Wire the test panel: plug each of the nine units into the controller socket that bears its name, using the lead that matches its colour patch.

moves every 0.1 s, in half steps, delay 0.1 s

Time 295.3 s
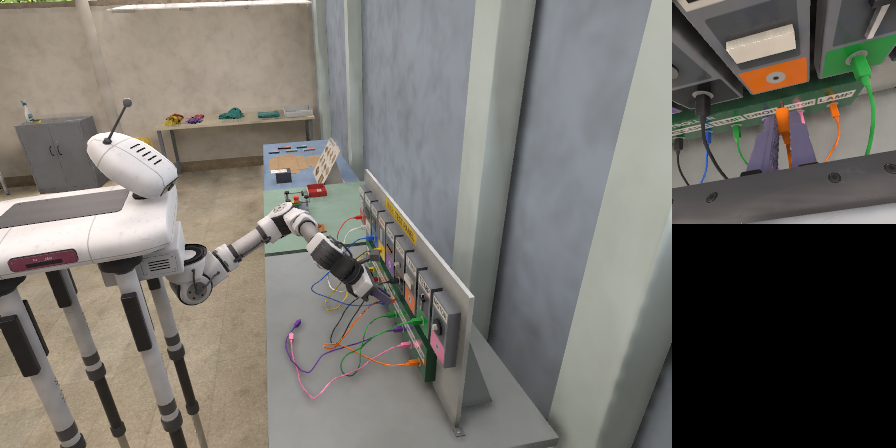C525 R528667483570571511516500401013e451636559

hold
hold
hold
hold
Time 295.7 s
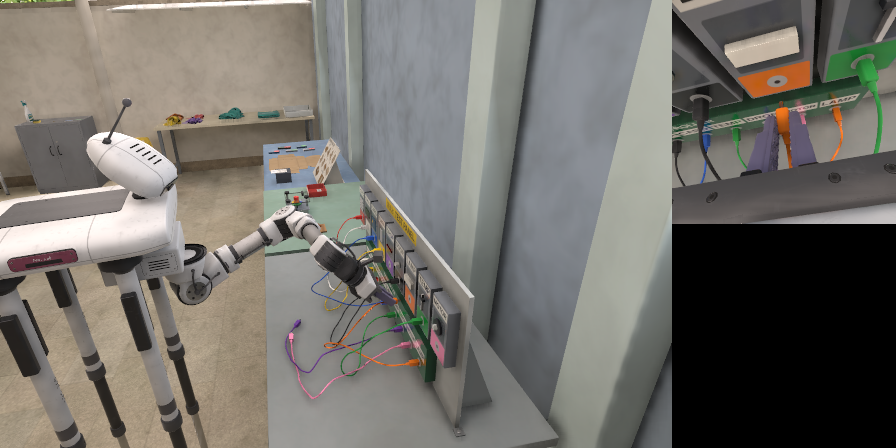C525 R529668483570571511516500401013e452638559

hold
R513500504
R527502508
R531502508
R526502507
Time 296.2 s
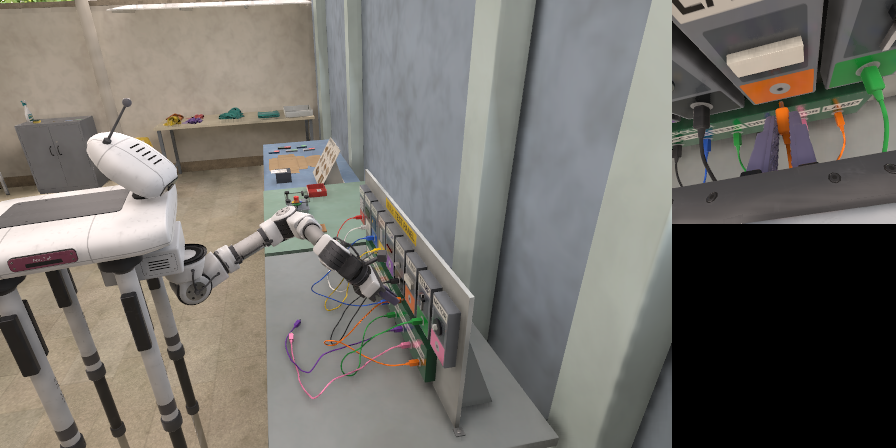C525 R533668484570571511516500401013e452638558

R525500505
R527500504
R530500505
R530502509
